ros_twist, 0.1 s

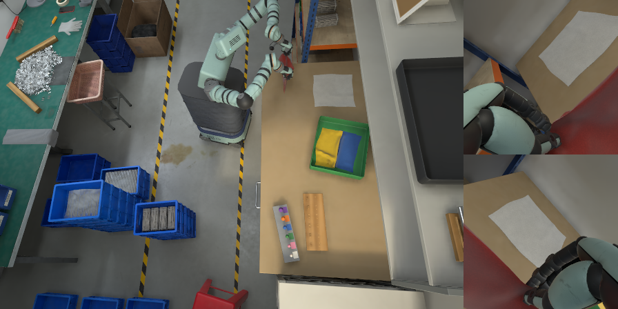R 556 -35 167, 0 0 -100, 98 21 0, 0, tips 13 33 104, 18 43 103, 4 41 106. L 516 146 165, 0 0 -100, -98 -21 0, 0, tips 17 -33 103, 18 -44 104, 3 -38 105. Base. Camera 702 -1095 1592, -22 32 -92, 95 28 -13

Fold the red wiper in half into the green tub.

right_twist: {linear: {x: 0.002, y: -0.008, z: 0.075}, angular: {x: 0.00, y: 0.00, z: 0.00}}
right_gripper: {position: 0.000}
right_thumb: {thumb_x: 0.000, thumb_y: 0.000, thumb_z: 0.000}
right_index: {index_x: 0.000, index_y: 0.000, index_z: 0.000}
right_middle: {middle_x: 0.000, middle_y: 0.000, middle_z: 0.000}
left_twist: {linear: {x: 0.003, y: 0.001, z: 0.079}, angular: {x: 0.00, y: 0.00, z: 0.00}}
left_gripper: {position: 0.000}
left_thumb: {thumb_x: 0.000, thumb_y: 0.000, thumb_z: 0.000}
left_index: {index_x: 0.000, index_y: 0.000, index_z: 0.000}
left_middle: {middle_x: 0.000, middle_y: 0.000, middle_z: 0.000}
cmd_vel: {linear: {x: 0.000, y: 0.000}, angular: {z: 0.00}}
